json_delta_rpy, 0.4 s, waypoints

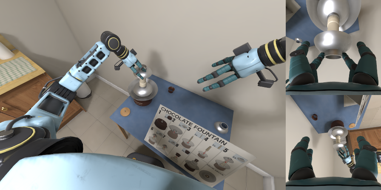R 465 -167 1209, 27 46 -85, -87 50 0, 112, tips 18 -66 131, 19 66 131, -19 66 131, -19 -66 131. L 574 160 1095, 36 -44 -82, 77 64 -1, 112, tips 18 66 131, 19 -66 131, -19 -31 136, -19 31 136. Base. Camera 125 19 1464, 57 15 -80, 26 -97 0

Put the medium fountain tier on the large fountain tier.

{"right": {"position": {"x": -0.1, "y": -0.1, "z": 0.0}, "thumb": {"thumb_x": -0.3, "thumb_y": 0.2, "thumb_z": 0.0}, "index": {"index_x": 0.0, "index_y": 0.2, "index_z": 0.3}, "middle": {"middle_x": 0.0, "middle_y": 0.1, "middle_z": -0.2}, "ring": {"ring_x": 0.0, "ring_y": -0.1, "ring_z": -0.2}}, "left": {"position": {"x": -0.5, "y": -0.8, "z": -14.2}, "rotation": {"roll": 0.2, "pitch": -0.4, "yaw": 0.0}, "thumb": {"thumb_x": 0.1, "thumb_y": 0.0, "thumb_z": 0.3}, "index": {"index_x": 0.0, "index_y": -0.3, "index_z": 0.2}, "middle": {"middle_x": 0.0, "middle_y": 19.5, "middle_z": -3.9}, "ring": {"ring_x": 0.0, "ring_y": -19.4, "ring_z": -3.8}}, "base": {"forward": 0.1, "left": 0.0, "turn_left": 0.0}}
